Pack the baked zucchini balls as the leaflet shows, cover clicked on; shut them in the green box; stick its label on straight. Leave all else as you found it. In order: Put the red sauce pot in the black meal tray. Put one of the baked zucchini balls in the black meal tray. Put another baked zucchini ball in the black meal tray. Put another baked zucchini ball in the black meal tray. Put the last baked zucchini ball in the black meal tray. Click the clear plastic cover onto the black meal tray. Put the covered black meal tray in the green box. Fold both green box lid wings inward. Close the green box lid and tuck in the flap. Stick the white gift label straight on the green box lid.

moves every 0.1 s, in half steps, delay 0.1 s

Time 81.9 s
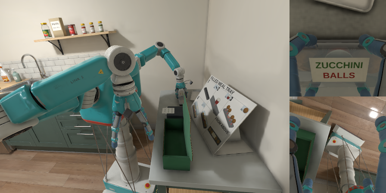C525 R484570338500600500418500557126t500427623i572500623m500572623r428500623e419538318 L566638531509600498560493420079t500547623i547500623m500455623r455500623e526542579

L500522502
L500522502
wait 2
L500508502t500492500i486500499m500514499r514500499
L500496502t500500501i500500501m500500501r500500501
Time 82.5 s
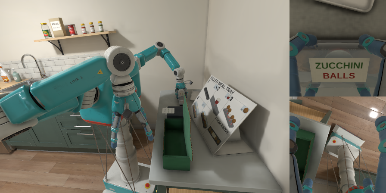C525 R484570338500600500418500557126t500427623i572500623m500572623r428500623e419538318 L566638531509600498560493420079t500548623i547500623m500455623r455500623e527542579

L500494500502500504500t500501500i501500500m500499500r499500500
L500496500503500508500t500502500i502500500m500498500r498500500
L500496498503500510500t500503500i502500500m500497500r498500500
L498496498503500510500t500502500i502500500
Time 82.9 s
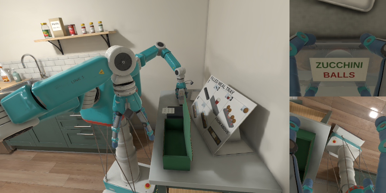C525 R484570338500600500418500557126t500427623i572500623m500572623r428500623e419538318 L566638531505600499560497420084t500550623i549500623m500452623r453500623e527542578

Lr499500500
Li501500500
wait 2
L500496500t500495500i496500500m500503500r504500500
Lt500494500i495500500m500504500r505500500
Lt500499500i495500500
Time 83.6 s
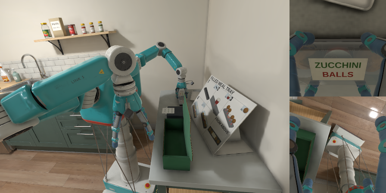C525 R484570338500600500418500557126t500427623i572500623m500572623r428500623e419538318 L566638530501600500560500420084t500550623i550500623m500452624r453500623e528542577

Lt500497500i495500500m500505499r505500499
Lt500489499i484500499m500515498r516500498
L498498500t500481498i474500496m500524495r525500495
Lt500480497i472500495m500526495r527500494
L498492500
L500466500i474500495
L504434500
L506416499
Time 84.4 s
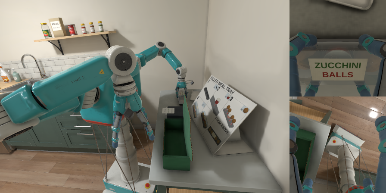C525 R484570338500600500418500557126t500427623i572500623m500572623r428500623e419538318 L566635530501600500560500420079t500547623i547500623m500455623r455500623e527541577

L508416497
L506442499
L502472500e498488496
L502488500
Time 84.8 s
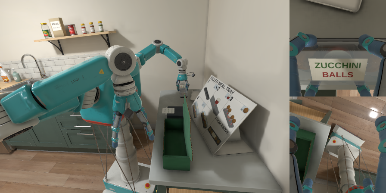C525 R484570338500600500418500557126t500427623i572500623m500572623r428500623e419538318 L568620530501600500560500420079t500547623i547500623m500455623r455500623e523537580

L500494500
hold
hold
R498496500t500504500i496500500m500496500r504500500 L491466473500514502500
Rt500512500i488500500m500488500r512500500 L482436444500530502500
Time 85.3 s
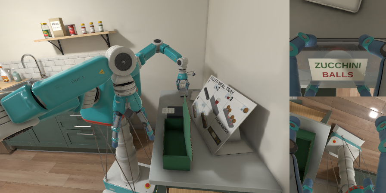C525 R484570338500600500418500557126t500427623i572500623m500572623r428500623e419538318 L568619530501600500560500420079t500547623i547500623m500455623r455500623e523536579

Rt500512500 L476420423500544500500
Rt500510499i490500499m500490499r510500499 L473418415500552500500
Rt500506499i490500499m500490499r510500499 L474418413500556500500
Rt500505500i489500500m500489500r511500500 L473424415500558500500
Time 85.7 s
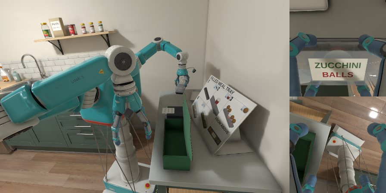C525 R484570338500600500418500557106t500440623i560500623m500560623r440500623e419538318 L563604515500600500533500406079t500547623i547500623m500455623r455500623e526531574

Rt500505500i488500500m500488500r512500500 L475430417500560500500e526466447
Rt500506500i487500500m500487500r513500500 L475436419500560500500
Rt500507500i488500500m500488500r512500500 L475440419500560500500
Rt500508500i488500500m500488500r512500500 L475444421500560500500
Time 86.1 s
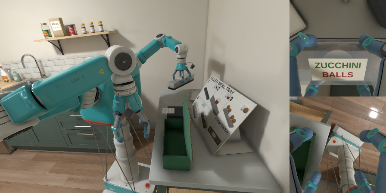C525 R484570338500600500418500557086t500447623i547500623m500547623r453500623e419538318 L558589496500600501488501401079t500547623i547500623m500455623r455500623e532525563

Rt500509500i488500500m500488500r512500500 L476448423500558500500
Rt500509500i488500500m500488500r512500500 L476450423500558502500
Rt500512500i495500500m500495500r505500500 L476452425500558502500e516478433
Rt500512500i495500500m500495500r505500500 L476454425498560500500e512480433
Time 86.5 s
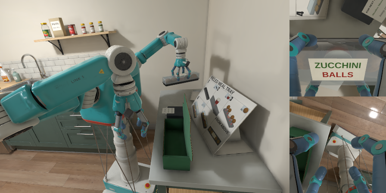C525 R484570338500600500418500557062t500457623i533500623m500533623r467500623e419538318 L553578479500600501445501416079t500547623i547500623m500455623r455500623e538520549

Rt500512500i496500500m500496500r504500500 L474456423498560500500e510484431
R498498502t500502499i493500498m500493498r507500498 L474460423500560500500
Rt500511496i480500492m500480492r520500492 L476462423500560500500
Rt500503499i496500499m500496499r504500499 L476464425500558500500
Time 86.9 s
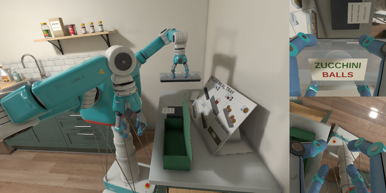C525 R484570338500600500418500557043t500470623i527500623m500527623r473500623e419538318 L548569462500600501413500450079t500547623i547500623m500455623r455500623e540517534

Rt500511497i489500496m500489496r511500496 L474464423498558500500
Rt500498502i510500504m500510504r490500504 L474466423498560500500
R498498500 L475470421500560500500e491498420
L475472419500560500500e485498416
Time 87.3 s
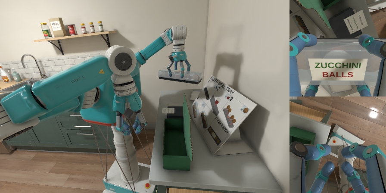C525 R484570338500600500418500557025t500478621i517500620m500517620r483500620e419538318 L542562444500600500400500493079t500547623i547500623m500455623r455500623e540516517

L473474416498560500500e481502415
L471478416498558500500e475506415
L473484416500554500500i474501495m499525496e468508412
L475488421500550500500i474501495m499525496
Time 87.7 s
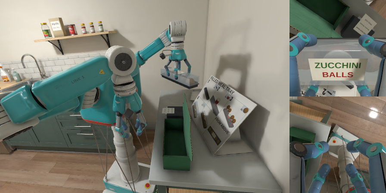C525 R484570338500600500418500557039t500473623i526500623m500526623r474500623e419538318 L537557426499600500407499538079t500547623i547500623m500455623r455500623e536517497

L477494433498542500500i474501495m499525496r526501495
L482498448498532498500i474501495m499525495r526501495
L489496469498518498500i474501495m499525495r526501495
L494496485i474501495m499525495
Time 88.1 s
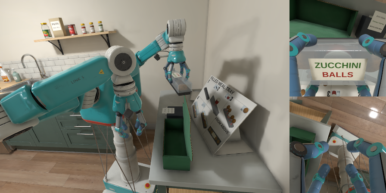C525 R484570338500600500418500557040t500473623i526500623m500526623r474500623e419538318 L532557411499600500424499565079t500547623i547500623m500455623r455500623e529519481

L496496498500502500500i474501495m498525495
Li474501495m498525495
Li474501495m498525495
Li474501495m498525495
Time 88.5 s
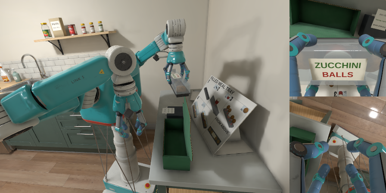C525 R484570338500600500418500557040t500473623i526500623m500526623r474500623e419538318 L532557409500600500427499568079t500547623i547500623m500455623r455500623e528520479

Li474501495m498525495
Li474501495m498525495
Li474501495m498525495 B500500499
Li474501495m498525495r526501495 B500500498
Li474501495m498525495r526501495 B500500497
Li474501495m498525495r526501495 B500500495
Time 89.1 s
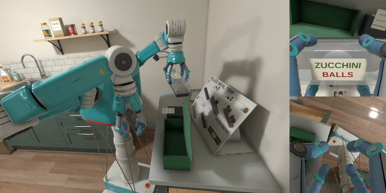C525 R484570338500600500418500557040t500473623i526500623m500526623r474500623e419538318 L532557409500600500427499568079t500547623i547500623m500455623r455500623e528520479

Li474501495m498525495r526501495 B500500494
Li474501495m498525495r526501495 B500500494
Li474501495m498525495r526501494 B500500494
Li474501495m498525495r526501494 B500499493
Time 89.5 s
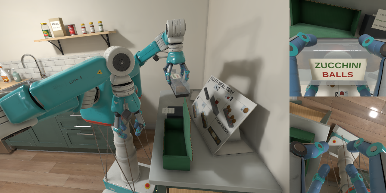C525 R483570338500600500419500558040t500473623i526500623m500526623r473500623e417538318 L531557408499600500427499569079t500547623i547500623m500455623r455500623e528520479

Li474501495m498525495r526501494 B500499493
Li474501495m498525495r526501495 B500499493
Li474501495m498525495r526501495 B500498493
Li474501495m498525495r526501494 B500498492
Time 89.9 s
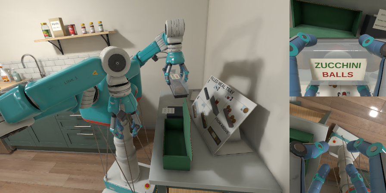C525 R481570337500600500420500560040t500473623i526500623m500526623r473500623e414538319 L530557407500600500429499570079t500547623i547500623m500455623r455500623e528520477

Li474501495m498525495r526501494 B500498492
Li474501495m498525495r526501494 B500497492
Li474501495m498525495r526501495 B500497492
Li474501495m498525495r526501495 B500497491
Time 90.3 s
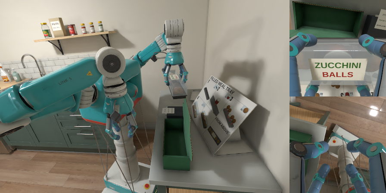C525 R478570337500600500421500562040t500473623i526500623m500526623r473500623e411538320 L529557405500600500430499572079t500547623i547500623m500455623r455500623e529520475

Li474501495m498525495r526501494 B500496491
Li474501495m498525495r526501494 B500496491
Li474501495m498525495r526501494 B500496491
Li474501495m498525495r526501495 B500495491
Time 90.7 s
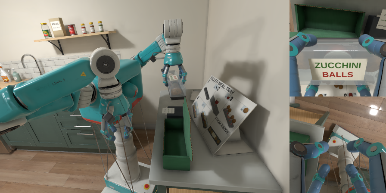C525 R475570336500600500423500564040t500473623i526500623m500526623r473500623e407538321 L528557403500600500432499573079t500547623i547500623m500455623r455500623e529520473

Li474501495m498525495r526501495 B501495491
Li474501495m498525495r526501494 B501494490
Li474501495m498525495r526501494 B501494492
Li474501495m498525495r526501494 B501494491
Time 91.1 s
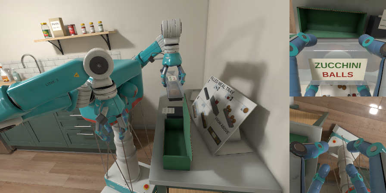C525 R471570336500600500425500566040t500473623i526500623m500526623r473500623e404538322 L526557401500600500434499575079t500547623i547500623m500455623r455500623e530520471

Li474501495m498525495r526501494 B501493492
Li474501495m498525495r526501494 B501493491
Li474501495m498525495r526501494 B501492492
Li474501495m497525495r526501494 B502492492
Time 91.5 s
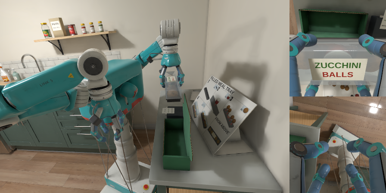C525 R468570335500600500426500567040t500473623i526500623m500526623r473500623e400538324 L524557399500600500436499577079t500547623i547500623m500455623r455500623e530520470

Li474501495m497525495r526501494 B502492492
Li474501495m497525495r526501494 B502491494
Li474501495m497525495r526501494 B502491494
Li474501495m497525495r526501494 B503491495
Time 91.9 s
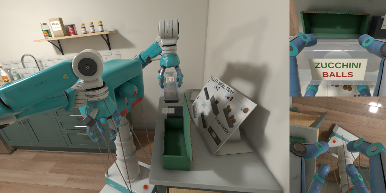C525 R466570335500600500428500569040t500473623i526500623m500526623r473500623e397538325 L523557398500600500438499578079t500547623i547500623m500455623r455500623e530520468

Li474501495m497525495r526501494 B503491495
Li474501495m497525495r526501494 B502490497
Li474501495m497525495r526501494 B502490497
Li474501495m497525495r526501494 B503490496
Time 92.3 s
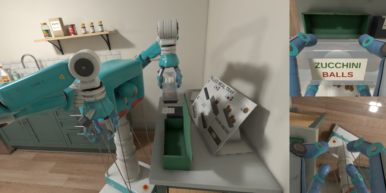C525 R464570335500600500428500570040t500473623i526500623m500526623r473500623e395538326 L522557397500600500439499579079t500547623i547500623m500455623r455500623e530520467

Li474501495m497525495r526501494
Li474501494m497525495r526501494 B503490499
Li474502494m497525495r526502494
Li474502495m497525495r526502494
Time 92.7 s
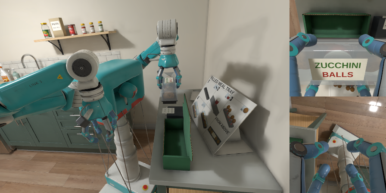C525 R463570335500600500429500570040t500473623i526500623m500526623r473500623e394538326 L522557396500600500439499579079t500547623i547500623m500455623r455500623e530520467

Li474502495m497525495r526502494
Li474502495m497525495r526502494
Li474502495m497525495r526502494
Li474502495m497525495r526502494
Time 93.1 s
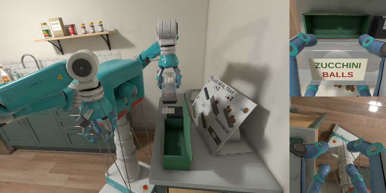C525 R463570335500600500429500571040t500473623i526500623m500526623r473500623e394538326 L522557396500600500439499580079t500547623i547500623m500455623r455500623e530520466

Li474502495m497525495r526502494
Li474502495m497525495r526502494
Li474502495m497525495r526502494
Li474502495m497525495r526502494
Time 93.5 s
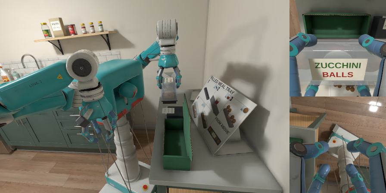C525 R463570335500600500429500571040t500473623i526500623m500526623r473500623e394538326 L522557396500600500439499580079t500547623i547500623m500455623r455500623e530520466

Li474502495m497525495r526502494 B500500500
L498520502i474502495m497525495r526502494
R496494504 L494550503i474502495m497525495r526502494
L500582498i474502495m497525495r526502494
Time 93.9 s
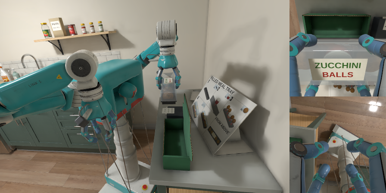C525 R462570335500600500429500571040t500473623i526500623m500526623r473500623e394538326 L520559397500600500440499580079t500547623i547500623m500455623r455500623e530521467

R502500498 L502606496i474502495m497525495r526502494
L496616500i474502495m497525495r526502494
L494616501i474502495m496525495r526502494
L496606500i474502495m496525495r526502494
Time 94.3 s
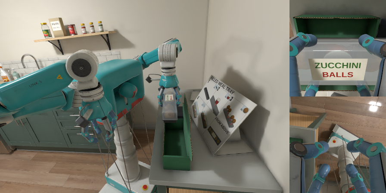C525 R462570335500600500429500571040t500473623i526500623m500526623r473500623e394538326 L521581396500600501439499580079t500547623i547500623m500455623r455500623e537531467

L498592500i474502495m496525495r526502494
L496570500i474502495m496525495r526502494
L496550502i474502495m496525495r526502494
L498528502i474502495m496525495r526502494
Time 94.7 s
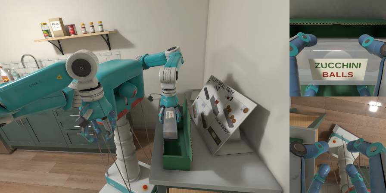C525 R463570335500600500429500571040t500473623i526500623m500526623r473500623e394538326 L521602396500600500439499580079t500547623i547500623m500455623r455500623e540542465

Li474502495m496525495r526502494
Li474502495m496525495r526502494
Li475502495m496525495r526502494
Li475502495m496525495r526502494
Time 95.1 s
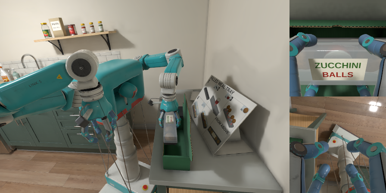C525 R463570335500600500429500571040t500473623i526500623m500526623r473500623e394538326 L521607396500600500439499580079t500547623i547500623m500455623r455500623e540544465

Li475502495m496525495r526502494
L502504500i475502495m496525495r526502494e498498498
L508532497i475502495m496525495r526502494
L512556497498502498500i475502495m496525495r526502494
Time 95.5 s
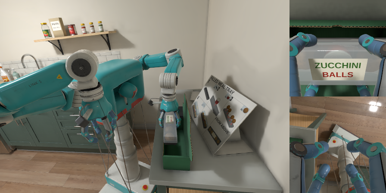C525 R463570335500600500429500571040t500473623i526500623m500526623r473500623e394538326 L521607395500600500439500579079t500547623i547500623m500455623r455500623e540544465

L512568497i475502495m496525495r526502494
L510566499i475502495m496525495r526502494
L510562499i475502495m496525495r526502494
L510558499i475502495m496525495r526502494
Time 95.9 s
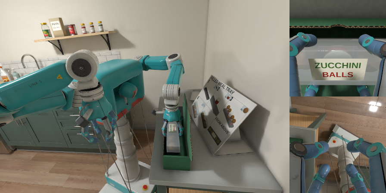C525 R463570335500600500429500571040t500473623i526500623m500526623r473500623e394538326 L524622395500600500440501580079t500547623i547500623m500455623r455500623e540552464

L508550499i475502495m496525495r527502494
L504542500i475502495m496525495r527502494
L502528500i475502495m496525495r527502494
L500516502i475502495m496525495r527502494
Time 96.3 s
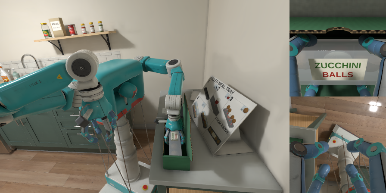C525 R463570335500600500429500571040t500473623i526500623m500526623r473500623e394538326 L526634394501600500440501580079t500547623i547500623m500455623r455500623e540560463

L500506500i475502495m496525495r527502494
Li475502495m496525495r527502494
Li475502495m496525495r527502494
Li475502495m496525495r527502494
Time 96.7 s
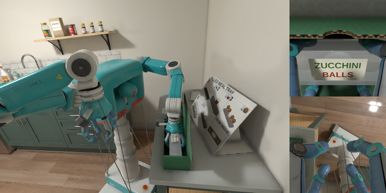C525 R463570335500600500429500571040t500473623i526500623m500526623r473500623e394538326 L526637394501600500440501580079t500547623i547500623m500455623r455500623e539562463

Lt500488499i483501498m497517498r518501497
Lt500497500i496500500m499504500r504500500
L498494502t500501500i501500500m500499500r499500500
L498488502t500502500i502500500m500498500r498500500
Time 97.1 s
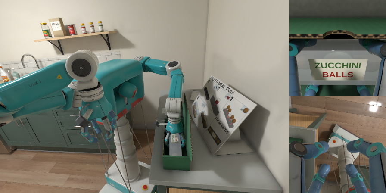C525 R463570335500600500429500571040t500473623i526500623m500526623r473500623e394538326 L527637394500600500440501580080t500548623i548500623m500454624r455500623e539562463

L496476502t500503500i503500500m500497500r497500500
L492446501t500503500i503500500m500497500r497500500
L484420502t500503500i503500500m500497500r497500500
L473412505t500501500i501500500m500497500r497500500
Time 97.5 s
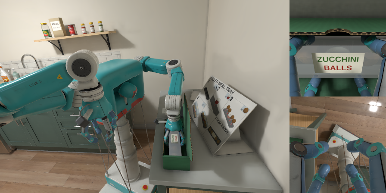C525 R463570335500600500429500571040t500473623i526500623m500526623r473500623e394538326 L526631394501600499440501580087t500551623i551500623m500451624r451500624e540558463

L473422505
L486454502t500499500
L494486501
hold
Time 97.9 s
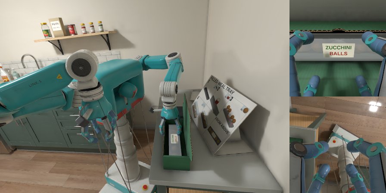C525 R463570335500600500429500571040t500473623i526500623m500526623r473500623e394538326 L521616395501600499440501580091t500552623i552500623m500448624r449500624e540549464

hold
R496466504
R491438507
R485440512
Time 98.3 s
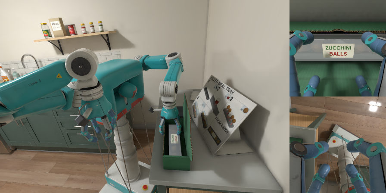C525 R462567335500600500429500571040t500473623i526500623m500526623r473500623e395538326 L521616395501600500440501580090t500552623i552500623m500448624r448500624e540549464

R478456516
R483474510
R493490505
hold
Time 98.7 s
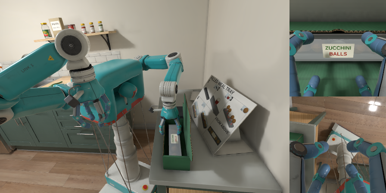C525 R459558338500600500429500570040t500473623i527500623m500527623r473500623e395536327 L521616395501600500440501580090t500552623i552500623m500448624r448500624e540549464

hold
hold
R500498500500502500500
R502498498498506498500
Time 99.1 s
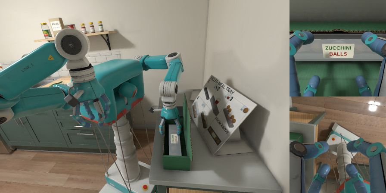C525 R459558338500600500429500570040t500473623i527500623m500527623r473500623e395536327 L521616395501600500440501580090t500552623i552500623m500448624r448500624e540549464

R506498497497510494500
R511498493495514489500
R517498490494520485500
R522498486494524481500e485490508
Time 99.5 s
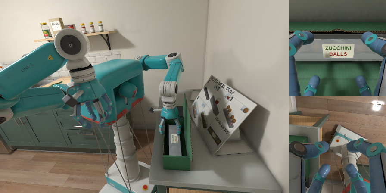C525 R461558337504600498434504575040t500473623i527500623m500527623r473500623e394536327 L521616395501600500440501580090t500552623i552500623m500448624r448500624e540549464

R524496483492528479500e483488510
R527494479493534475500e483492508
R531492477493536469500e481494510
R533488472492538465500e477492511
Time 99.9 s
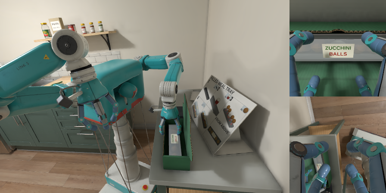C525 R467558332519598490454517587040t500473623i527500623m500527623r473500623e391534328 L521616395501600500440501580090t500552623i552500623m500448624r448500624e540549464

R534482468492540461500
R534476466495542457500
R534472464497540451500
R532464461498538447500
